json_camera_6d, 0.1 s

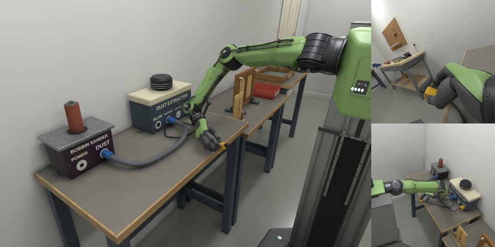R 141 85 988, 73 68 -12, -41 29 -87, 20, tips 16 32 123, 20 67 125, 3 66 125, -13 63 122. Base. Camera 556, -1 -90 -43
{"arm": {"position": [0.141, 0.085, 0.988], "rotation": [0.551, -0.678, -0.487, -0.411, 0.288, -0.865], "gripper": 0.020, "thumb": [0.016, 0.032, 0.123], "index": [0.020, 0.067, 0.125], "middle": [0.003, 0.066, 0.125], "ring": [-0.013, 0.063, 0.122]}, "base": [0.000, 0.000, 0.000]}

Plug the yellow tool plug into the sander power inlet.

{"arm": {"position": [0.141, 0.085, 0.988], "rotation": [0.550, -0.681, -0.484, -0.408, 0.287, -0.867], "gripper": 0.005, "thumb": [0.018, 0.059, 0.112], "index": [0.020, 0.049, 0.119], "middle": [0.004, 0.059, 0.122], "ring": [-0.013, 0.061, 0.122]}, "base": [0.063, 0.000, -0.016]}
